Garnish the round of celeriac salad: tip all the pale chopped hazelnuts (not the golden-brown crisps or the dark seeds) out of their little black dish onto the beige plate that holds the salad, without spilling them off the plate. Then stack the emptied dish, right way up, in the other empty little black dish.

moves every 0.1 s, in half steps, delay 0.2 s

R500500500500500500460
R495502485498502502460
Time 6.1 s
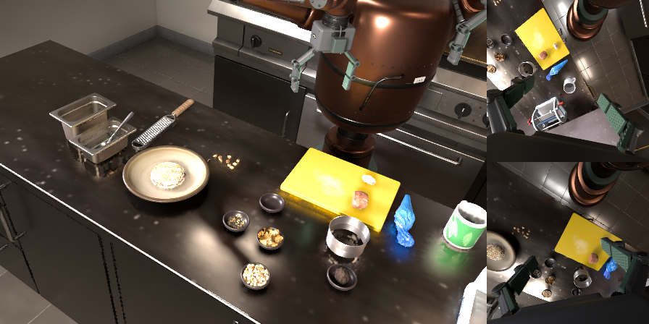C539 R565640505500600500598500522138e495589555 L643596471500600500597500522138e691550543

R485508457494506501460
R473516420487510502463
R461524386483514503500 L502498500
R453528364479518504500
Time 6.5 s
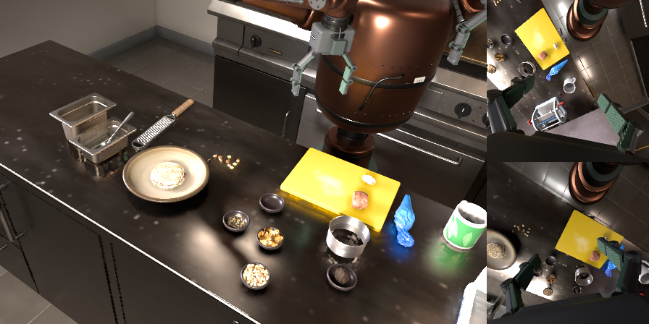C539 R563641498499600497598501519117e496590553 L643596471500600500597500522138e691550543

R448532355477520506500
R447532353475520506500
R448534355472522507500
R448536355470522507500
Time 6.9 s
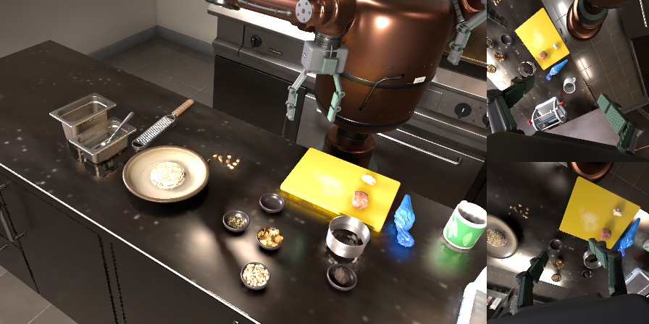C539 R554646474496599486600505508097e497593546 L643596471500600500597500522138e691550543

R448540355470524509500e519518452
R448542355468524509500
R448546357466526508500
R450550359464528508500
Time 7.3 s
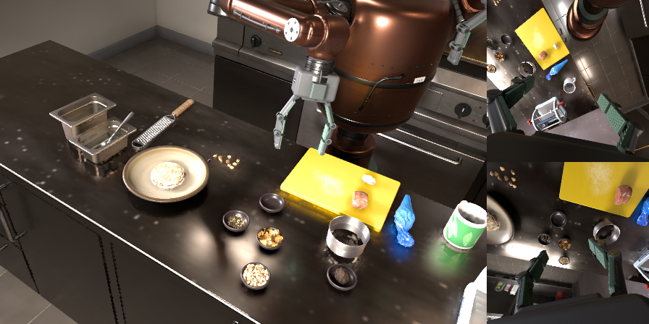C539 R545653449489595471599509493097e501596537 L643596471500600500597500522138e691550543

R449554361462532510500 L500500502
R451560365457534511500
R452566372454536510500
R459568389454536510500
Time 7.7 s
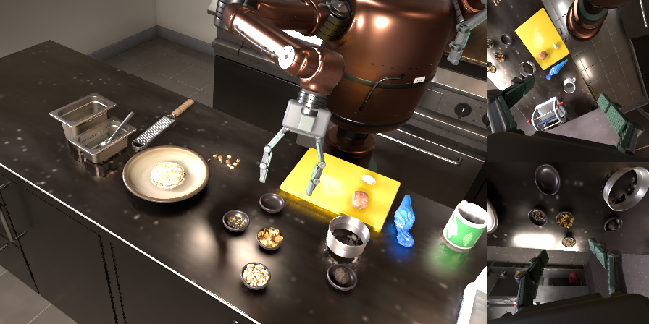C539 R536663425478587456596511473097e505602528 L643596471500600500597500522138e691550543

R465566411456534510500
R475562435460532509500
R480556454464530510500
R489548470468524507500
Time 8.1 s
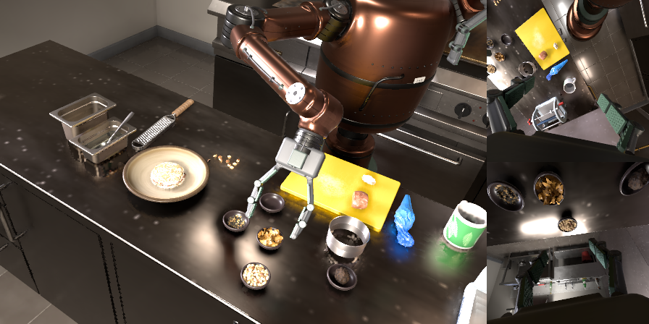C539 R529675408462572442587506451097e510610520 L643596471500600500597500522138e691550543

R493538483475518506500
R497524491483512503500
hold
hold
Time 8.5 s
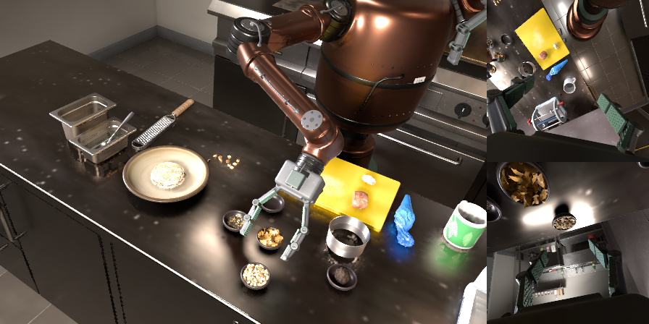C539 R528682404453562437581501441097e513615516 L643596471500600500597500522138e691550543

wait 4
R502498500
hold
hold
hold
R500504500500500500493
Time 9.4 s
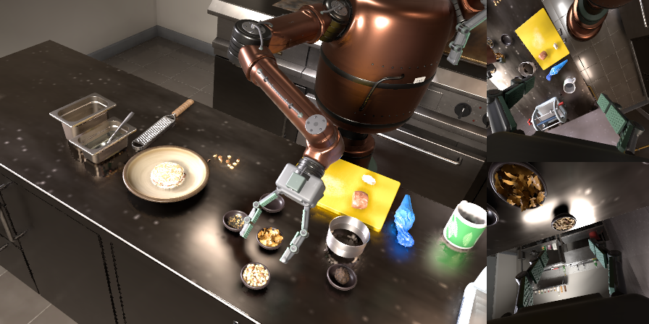C539 R528682403452560437579500439097e514616515 L643596471500600500597500522138e691550543

R498510498
R497520495
R497526493
R496536489
R492544486e512518488
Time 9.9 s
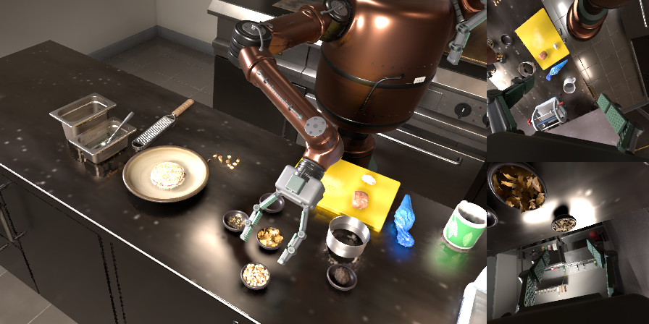C539 R527685403452561437579500439090e515618514 L643596471500600500597500522138e691550543

R490552486e515520486
R490552486
R492548486
R494542489
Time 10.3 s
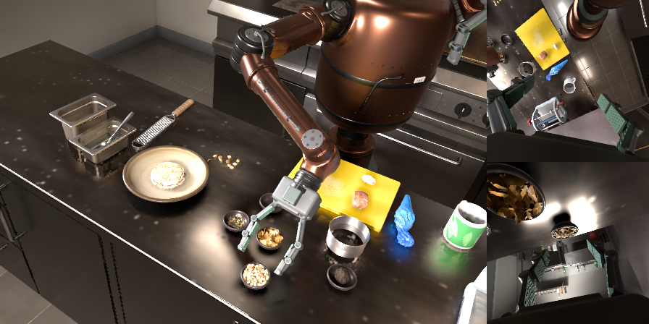C539 R526692400452561437579500439090e517621512 L643596471500600500597500522138e691550543

R493532493
R497524495
hold
hold
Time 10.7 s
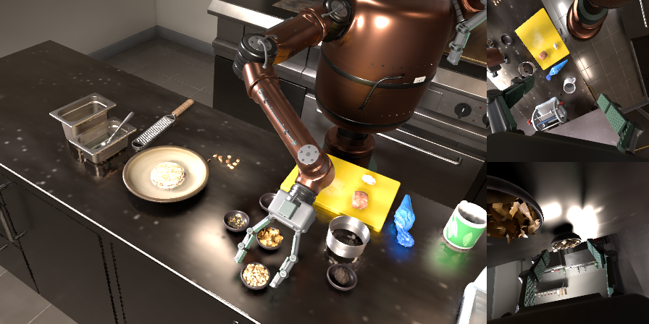C539 R525699398452561437579500439090e519624511 L643596471500600500597500522138e691550543

hold
R500498500500500500465
hold
hold
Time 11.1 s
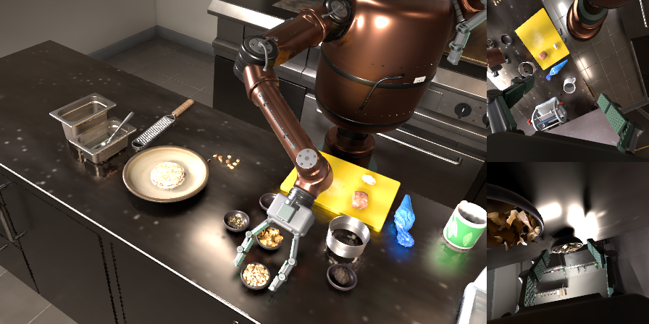C539 R525701398452560437579500439090e519625511 L643596471500600500597500522138e691550543

hold
hold
hold
hold
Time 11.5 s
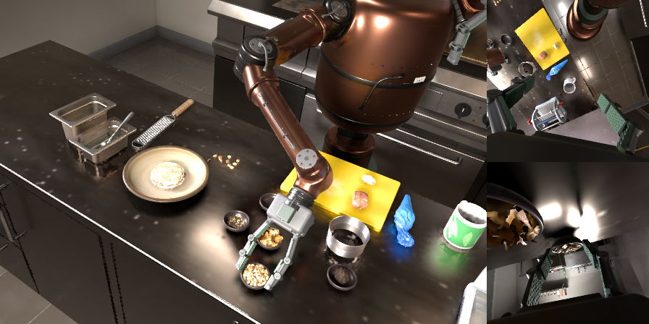C539 R525701398452561437579500439068e519625511 L643596471500600500597500522138e691550543

hold
hold
hold
R500492500
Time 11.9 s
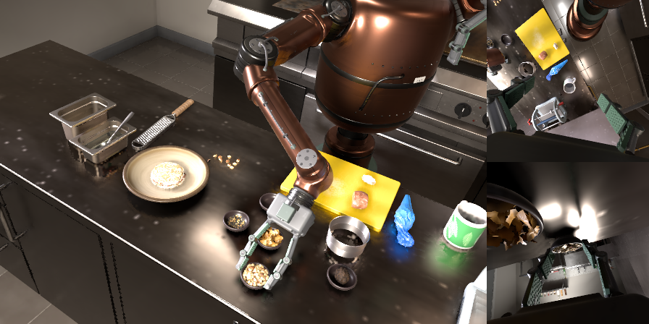C539 R525701398452561437579500439067e519625511 L643596471500600500597500522138e691550543

R500482502
R499466504
R496454510500502502500
R491438519500512502500
R482430531500526500500
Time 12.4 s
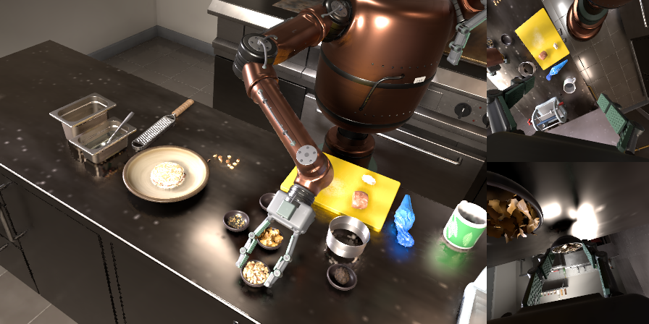C539 R524697398452560437579500439067e519624511 L643596471500600500597500522138e691550543

R471426548500540500500
R460434564500550500500
R452444579500554500500
R444456590500556500500
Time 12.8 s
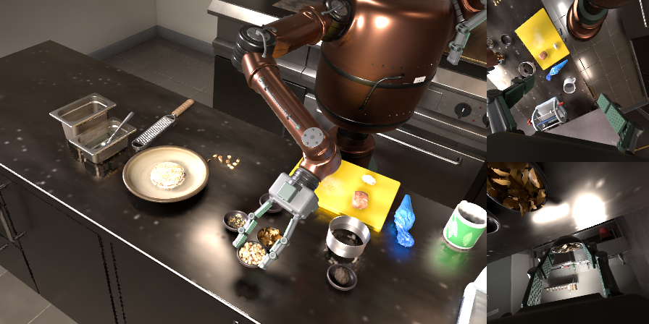C539 R520685405440560447566500425067e517618512 L643596471500600500597500522138e691550543

R436466598500556500500
R433474604500556502500
R430480609502556502500
R427486613502556502500
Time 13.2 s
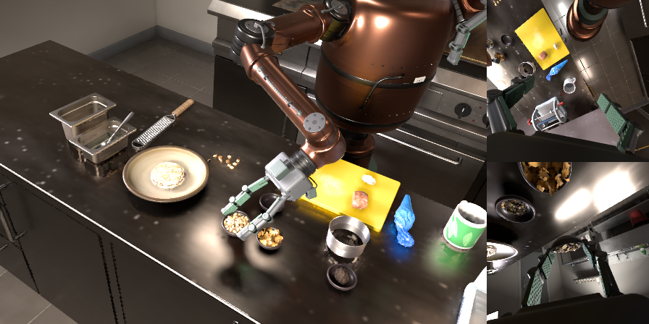C539 R511679419428560466543499410067e516615514 L643596471500600500597500522138e691550543

R425494615502556500500
R425500617500556500500
R425504613501556494500
R428508607500554490500
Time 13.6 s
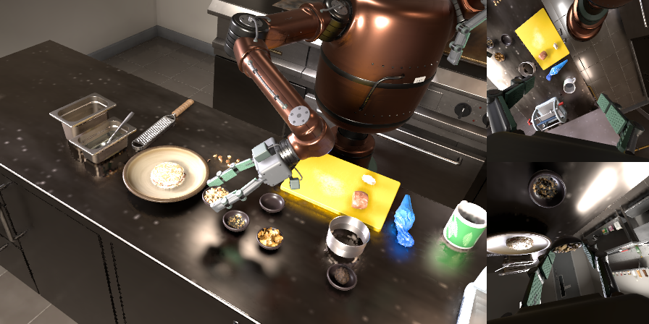C539 R497677441420560494508500400067e511613519 L643596471500600500597500522138e691550543

R434510596497550481500
R442514587492548474500
R448514576489544470500
R456514567487542469500
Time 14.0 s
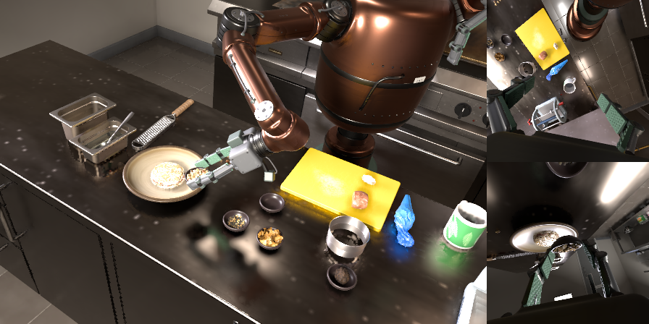C539 R485678458428567517477499403067e505611526 L643596471500600500597500522138e691550543

R464512553486534473500
R475510538488526478500
R486506522492516486500
hold
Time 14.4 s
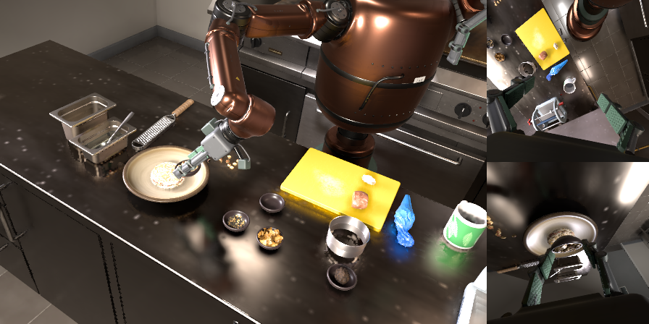C539 R478681467444579525457498410067e500609533 L643596471500600500597500522138e691550543

hold
hold
hold
hold
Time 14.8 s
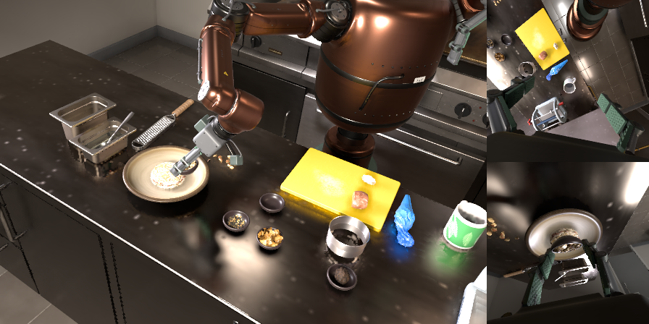C539 R477682469448582526453498412067e499609536 L643596471500600500597500522138e691550543

R496500499495508493500
R493502495489520484500
R483502493479534472500
R479504492471542467500
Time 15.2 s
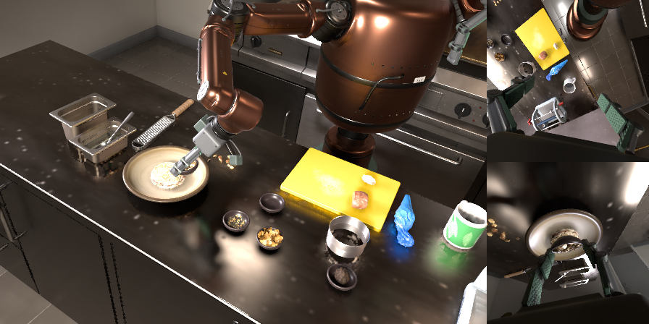C539 R476682468452584526449498414067e499609536 L643596471500600500597500522138e691550543

R474504497464548463500
R474504499460550464500
R471502503457550468500
R473500503454548472500
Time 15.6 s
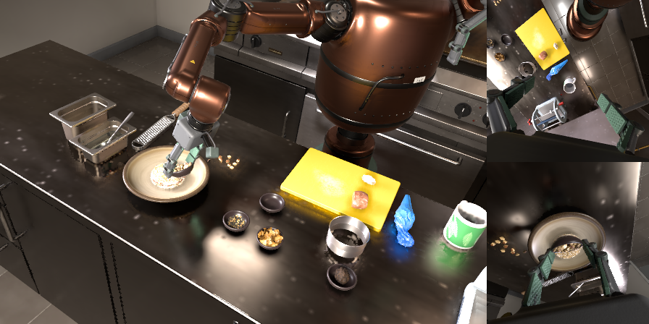C539 R472683468478596518427496432067e496608541 L643596471500600500597500522138e691550543

R475498506454546476500
R479498506453546478500
R480496509454544482500
R484498509456542484500
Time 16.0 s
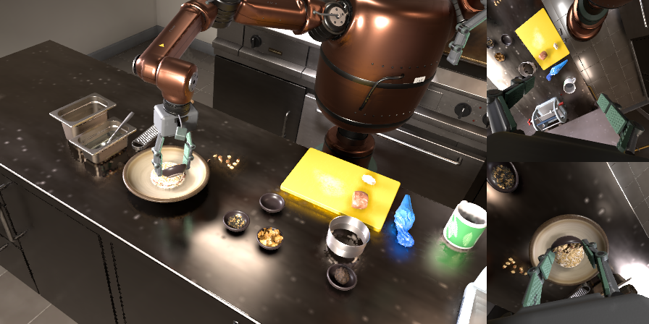C539 R467683468496600495410494457067e492601554 L643596471500600500597500522138e691550543

R486498512455538488500
R487500514457536490500
R489500516458536495500
R491500519460534497500e512450559
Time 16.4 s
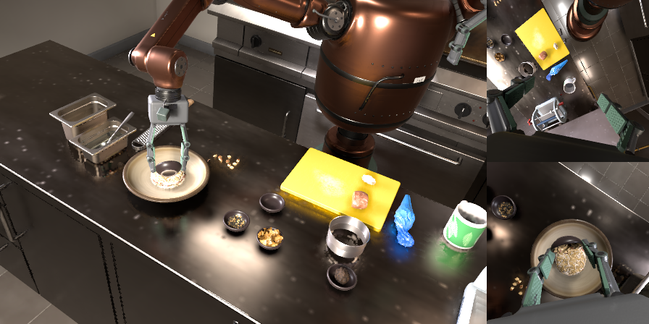C539 R465683469500596473403494478067e492592563 L643596471500600500597500522138e691550543

R492500521460534499500
R494500521461532501500
R494500521461532501500
R497500520463530504500
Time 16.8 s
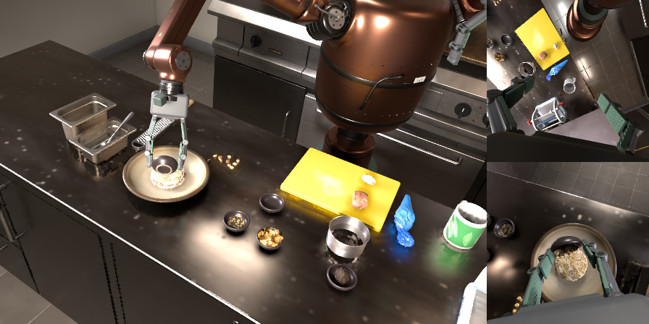C539 R463683471494587451400493500067e495582573 L643596471500600500597500522138e691550543

R497500518464530506500
R499502518466528508500
R501502516468526509500
R503502515470524509500
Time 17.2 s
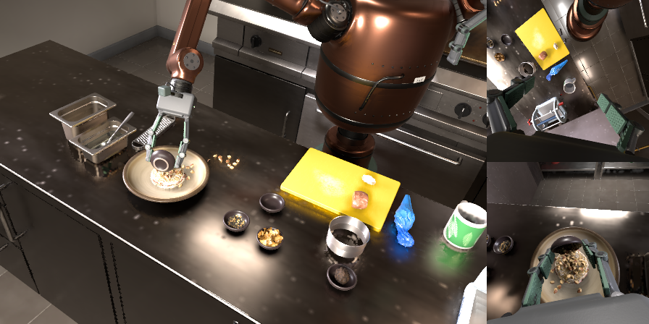C539 R462684475481574435402493520067e494582585 L643596471500600500597500522138e691550543

R506500513470524509500
R506500511472524509500e493536519
R508500512472522511500e494522497
R506500509474522512500e496504477
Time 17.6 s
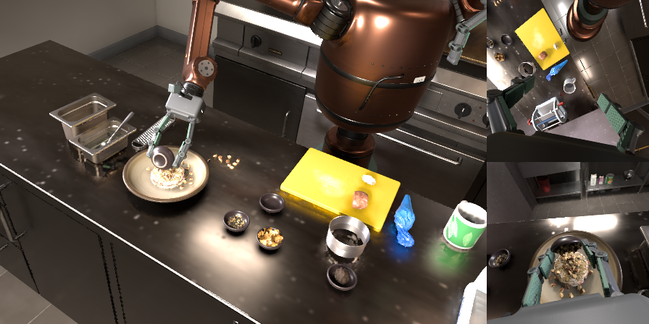C539 R462684478465558426408493538067e491594597 L643596471500600500597500522138e691550543

R506500509473522514500e495500460
R506500509473522514500e494496442
R506500509475522516500e495496424
R508500510475522518500e496502408
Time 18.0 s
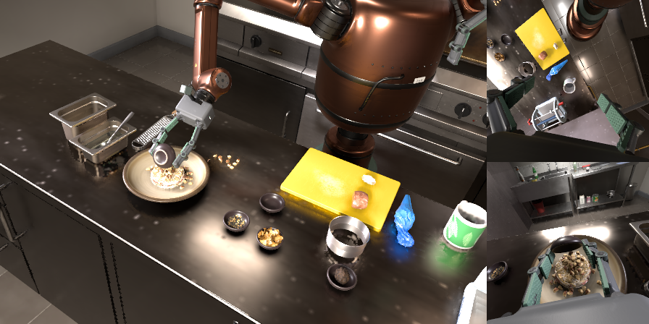C539 R463684479451542424414494551067e490594591 L643596471500600500597500522138e691550543

R509502508474524520500e496510394
R509502508472524519500e500522384
R509500506475522518500
R507502507481518517500
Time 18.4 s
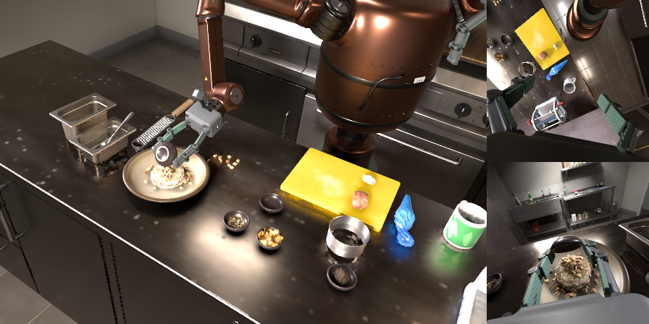C539 R465685481438524426423495563067e489595575 L643596471500600500597500522138e691550543

R505500505488512512500
hold
hold
hold
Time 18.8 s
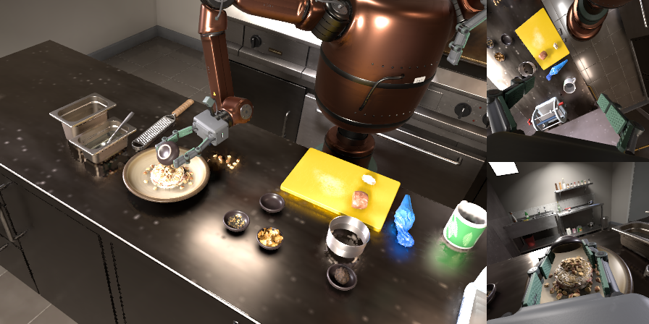C539 R466685481431513429428495569067e490598564 L643596471500600500597500522138e691550543

hold
hold
hold
R500498500
R500498500500502500500
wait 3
